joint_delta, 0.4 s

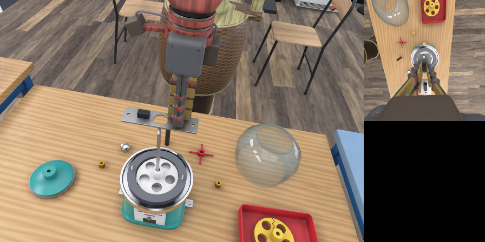R joints -6 26 21 71 0 61 -91, 710 72 1072, 0 0 -100, 99 12 0, 11. Torso joints 262. Base. Camera 1051 135 1422, -68 -11 -73, -26 96 9

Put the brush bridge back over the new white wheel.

R499505505500500486501489 B500500500
